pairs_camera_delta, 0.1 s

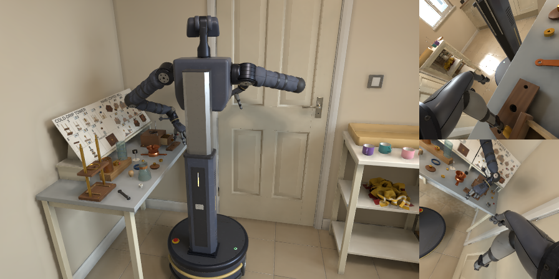R 153 -217 1910, 3 93 36, -92 -12 36, 96, tips 15 -12 123, 21 106 124, 4 106 125, -13 107 122, -28 104 102. L -207 12 2019, 2 93 36, -72 -23 65, 96, tips 14 12 123, 23 -103 125, 6 -106 125, -10 -40 66, -22 -39 60. Base. Camera 1541, -3 -93 -36

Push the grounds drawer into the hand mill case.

R: position x=+0 y=+0 z=+0 index index_x=+0 index_y=+0 index_z=+0 | L: position x=-6 y=+0 z=+1 thumb thumb_x=+1 thumb_y=+1 thumb_z=+0 index index_x=+0 index_y=-2 index_z=-1 middle middle_x=+0 middle_y=+0 middle_z=+0 ring ring_x=+0 ring_y=+0 ring_z=+0 little little_x=+0 little_y=+0 little_z=-1 | base forward=+0 left=+0 turn_left=+0.0
